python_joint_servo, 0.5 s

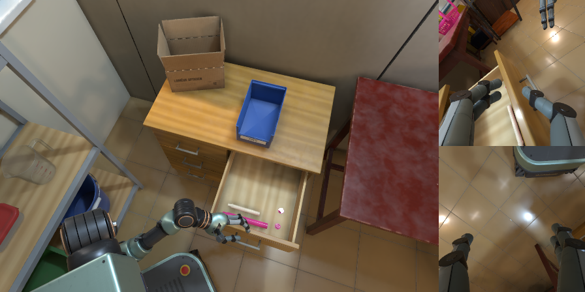R joints 6 0 109 0 -115 -90, 432 -237 538, 0 0 -100, 0 100 0, 126, tips 0 -75 146, 12 74 147, -12 74 147. L joints -21 -4 136 31 -73 5, 426 109 633, 61 -51 -60, -78 -27 -56, 33, tips 0 26 145, 12 -24 146, -12 -25 146. Torso joints 432. Camera 330 12 1625, 17 40 -90, 89 -45 -4
right.servo_j([0.105, 0.000, 1.907, 0.000, -2.010, -1.570])
right.gripper.move(0.126)
right.move_thumb(0.000, -0.075, 0.146)
right.move_index(0.012, 0.074, 0.147)
right.move_middle(-0.012, 0.074, 0.147)
left.servo_j([-0.371, -0.072, 2.366, 0.535, -1.281, 0.082])
left.gripper.move(0.033)
left.move_thumb(0.000, 0.026, 0.145)
left.move_index(0.012, -0.024, 0.146)
left.move_middle(-0.012, -0.025, 0.146)
torso.move(0.432)

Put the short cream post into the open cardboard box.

right.servo_j([0.104, -0.001, 1.909, -0.001, -2.011, -1.571])
left.servo_j([-0.012, -0.069, 2.230, 0.322, -1.699, 0.426])
left.gripper.move(0.034)
left.move_index(0.012, -0.025, 0.146)
